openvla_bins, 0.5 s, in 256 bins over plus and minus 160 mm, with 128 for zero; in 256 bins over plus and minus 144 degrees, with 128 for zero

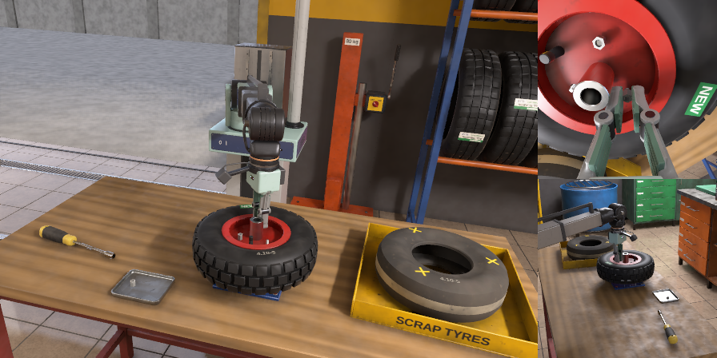R -20 95 951, -6 92 38, -41 -37 83, 9. Base. Camera 586, 5 -92 -39

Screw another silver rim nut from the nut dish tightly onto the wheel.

128 128 128 125 180 150 1 128 128 128
